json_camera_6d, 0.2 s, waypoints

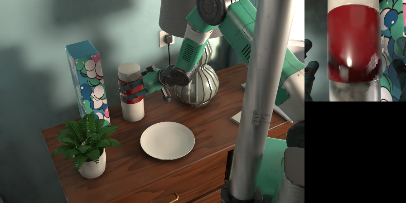R -61 -61 1249, -65 14 74, -60 50 -62, 118, tips 18 -68 148, 18 66 148, -18 66 148, -18 -66 148. Camera 854, -4 -80 -60
{"arm": {"position": [-0.061, -0.061, 1.249], "rotation": [0.458, 0.855, 0.243, -0.603, 0.500, -0.621], "gripper": 0.118, "thumb": [0.018, -0.068, 0.148], "index": [0.018, 0.066, 0.148], "middle": [-0.018, 0.066, 0.148], "ring": [-0.018, -0.066, 0.148]}}

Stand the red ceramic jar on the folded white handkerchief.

{"arm": {"position": [-0.081, -0.067, 1.263], "rotation": [0.457, 0.855, 0.244, -0.604, 0.500, -0.621], "gripper": 0.111, "thumb": [0.018, -0.066, 0.147], "index": [0.018, 0.064, 0.148], "middle": [-0.018, 0.064, 0.148], "ring": [-0.018, -0.064, 0.148]}}
